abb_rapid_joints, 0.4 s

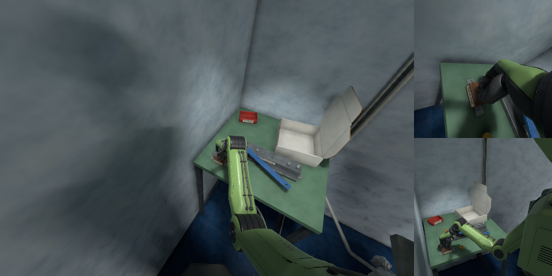R joints 27 -9 81 -73 -14, 625 -59 47, 0 0 -100, 96 27 0, 8, tips 15 34 124, 21 58 126, 4 54 125, -12 51 122. Torso joints 739. Base. Head 1 45. Camera 131 1 677, 70 1 -71, 2 -100 0
MoveAbsJ [27.5,-9.4,81.2,-72.8,-14.1], vmax, fine, tool0;
g_MoveTo 7.5;
Set_thumb [15.0,33.7,124.5];
Set_index [20.7,58.4,125.9];
Set_middle [4.1,54.0,125.1];
Set_ring [-12.5,51.2,122.0];
Set_torso [739.1];
Set_base [0.0,0.0,0.0];
Set_head [0.9,45.3];

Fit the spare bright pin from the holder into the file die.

MoveAbsJ [27.8,-9.5,82.2,-74.3,-14.1], vmax, fine, tool0;
g_MoveTo 0.0;
Set_thumb [16.0,47.2,120.9];
Set_index [20.8,49.5,123.3];
Set_middle [4.1,51.9,123.8];
Set_ring [-12.5,50.7,121.9];
